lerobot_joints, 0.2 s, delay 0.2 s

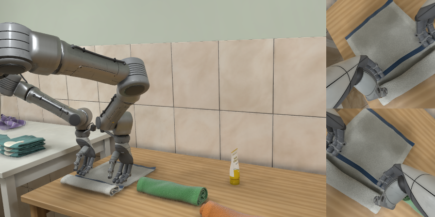R joints 71 30 -102 79 87 -57 65, 584 -105 48, -68 1 -74, 74 -2 -68, 30, tips 15 28 134, 25 74 135, 6 73 135, -11 74 131. L joints 67 28 -95 76 82 -63 62, 587 84 48, -68 1 -73, -73 1 68, 29, tips 15 -28 134, 25 -73 135, 6 -74 135, -12 -74 131. Torso joints 862. Base. Camera -472 -1025 592, 83 52 -19, 53 -85 -5
{"right_j1.pos": 70.9, "right_j2.pos": 30.1, "right_j3.pos": -102.4, "right_j4.pos": 78.6, "right_j5.pos": 86.9, "right_j6.pos": -56.8, "right_j7.pos": 65.2, "right_grip.pos": 29, "right_thumb_x.pos": 14.8, "right_thumb_y.pos": 27.5, "right_thumb_z.pos": 134.2, "right_index_x.pos": 25.1, "right_index_y.pos": 73.7, "right_index_z.pos": 135.4, "right_middle_x.pos": 6.4, "right_middle_y.pos": 73.4, "right_middle_z.pos": 135.0, "right_ring_x.pos": -11.4, "right_ring_y.pos": 74.1, "right_ring_z.pos": 131.2, "left_j1.pos": 66.8, "left_j2.pos": 27.7, "left_j3.pos": -94.5, "left_j4.pos": 75.8, "left_j5.pos": 82.4, "left_j6.pos": -62.9, "left_j7.pos": 62.3, "left_grip.pos": 28, "left_thumb_x.pos": 14.8, "left_thumb_y.pos": -27.8, "left_thumb_z.pos": 134.2, "left_index_x.pos": 25.1, "left_index_y.pos": -73.1, "left_index_z.pos": 135.5, "left_middle_x.pos": 6.4, "left_middle_y.pos": -73.5, "left_middle_z.pos": 135.4, "left_ring_x.pos": -11.6, "left_ring_y.pos": -73.6, "left_ring_z.pos": 131.1, "t1.pos": 861.9, "forward.pos": 0.0, "left.pos": 0.0, "turn_left.pos": 0.0}

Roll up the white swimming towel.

{"right_j1.pos": 73.5, "right_j2.pos": 33.4, "right_j3.pos": -103.7, "right_j4.pos": 84.8, "right_j5.pos": 76.7, "right_j6.pos": -53.6, "right_j7.pos": 74.1, "right_grip.pos": 28, "right_thumb_x.pos": 14.9, "right_thumb_y.pos": 27.6, "right_thumb_z.pos": 134.2, "right_index_x.pos": 25.1, "right_index_y.pos": 73.1, "right_index_z.pos": 135.3, "right_middle_x.pos": 6.3, "right_middle_y.pos": 73.4, "right_middle_z.pos": 134.7, "right_ring_x.pos": -11.3, "right_ring_y.pos": 74.0, "right_ring_z.pos": 131.8, "left_j1.pos": 68.9, "left_j2.pos": 31.2, "left_j3.pos": -95.1, "left_j4.pos": 82.1, "left_j5.pos": 73.2, "left_j6.pos": -59.9, "left_j7.pos": 69.8, "left_grip.pos": 28, "left_thumb_x.pos": 14.8, "left_thumb_y.pos": -27.5, "left_thumb_z.pos": 134.0, "left_index_x.pos": 25.1, "left_index_y.pos": -73.0, "left_index_z.pos": 135.5, "left_middle_x.pos": 6.5, "left_middle_y.pos": -73.8, "left_middle_z.pos": 135.5, "left_ring_x.pos": -11.5, "left_ring_y.pos": -74.0, "left_ring_z.pos": 130.8, "t1.pos": 861.9, "forward.pos": 0.0, "left.pos": -0.1, "turn_left.pos": 0.0}
